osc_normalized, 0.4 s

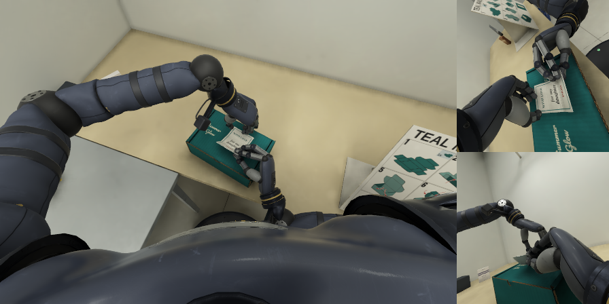R 332 -65 122, 72 69 -13, 58 -47 67, 0, tips 15 37 124, 21 50 125, 4 51 124, -13 48 122, -28 50 110. L 419 -75 114, 18 8 -98, 33 93 14, 26, tips 15 -26 124, 21 -67 125, 4 -67 125, -12 -68 122, -27 -70 109. Base. Head -7 65. Camera 110 -7 615, 42 -5 -91, -12 -99 0

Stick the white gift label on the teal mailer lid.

[0.000, -0.002, 0.010, 0.000, 0.000, 0.000, 0.59, -0.001, -0.070, -0.001, -0.002, 0.065, -0.001, 0.000, 0.062, 0.005, -0.001, 0.100, 0.002, 0.001, 0.085, 0.000, -0.001, 0.000, -0.072, 0.000, 0.000, 0.000, 0.46, 0.000, 0.000, 0.000, 0.000, 0.000, 0.000, 0.000, 0.000, 0.000, 0.000, 0.000, 0.000, 0.000, 0.000, 0.000, 0.000, 0.000, 0.000, 0.000, 0.000]
